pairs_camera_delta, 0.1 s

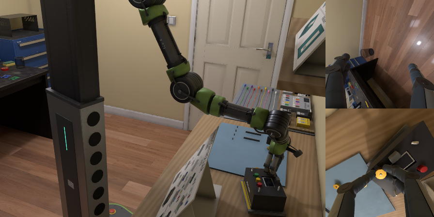R 422 237 1146, -4 91 41, -69 27 -67, 15, tips 0 -16 144, 12 15 146, -12 16 146. L -636 -127 1952, 2 40 92, -14 91 -39, 126, tips 0 75 145, 12 -74 147, -12 -74 147. Base. Camera 1620, 3 -91 -41

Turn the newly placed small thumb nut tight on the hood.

R: position x=+0 y=+0 z=-1 rotation rx=-1.2 ry=+28.9 rz=+12.5 grip=-15 thumb thumb_x=+0 thumb_y=+8 thumb_z=-2 index index_x=+0 index_y=-6 index_z=-2 middle middle_x=+0 middle_y=-7 middle_z=-2 | L: position x=+0 y=+0 z=+0 rotation rx=-0.1 ry=+0.0 rz=+0.0
